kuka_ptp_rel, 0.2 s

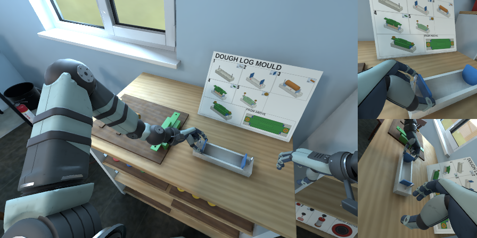R joints 148 52 33 123 28 -18 -75, 438 -177 958, 0 1 -100, 53 85 1, 44, tips 12 11 104, 20 67 105, 5 67 105, -9 34 56. L joints 121 33 9 118 -36 15 -14, 489 93 869, -2 -81 -59, -100 1 2, 33, tips 13 -8 105, 13 -70 106, 6 -37 53, -8 -36 47. Torso joints 667. Base. Head 24 47. Camera 127 33 1400, 62 28 -73, 41 -91 0

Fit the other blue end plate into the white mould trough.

L: PTP_REL {A1 0.14, A2 0.07, A3 -0.07, A4 0.08, A5 0.04, A6 -0.06, A7 -0.01}
L: GRIP(33.9)
L: SET_thumb({thumb_x 0.0, thumb_y 3.5, thumb_z 0.0})
L: SET_index({index_x -0.3, index_y -4.7, index_z 0.0})
